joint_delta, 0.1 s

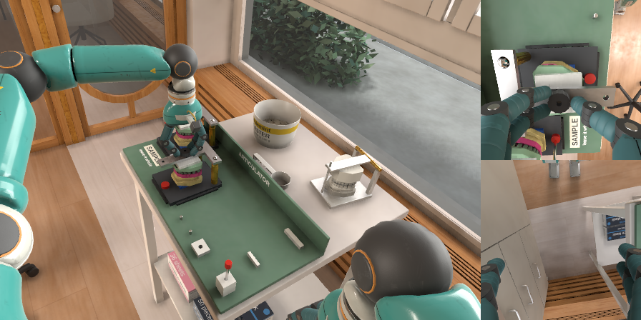R joints 123 51 -72 100 112 -97 -12, 436 -55 1081, 0 0 -100, 0 100 0, 126, tips 0 -75 146, 12 74 147, -12 74 147. L joints 71 106 -52 92 -75 89 -168, 425 528 990, 0 0 -100, -100 -6 0, 22, tips 0 20 145, 12 -19 147, -12 -19 146. Torso joints 438. Camera 238 -143 1553, 35 68 -65, 91 -40 7

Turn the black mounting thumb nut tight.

L497499506501499502742505t500502500i500497500m500497500
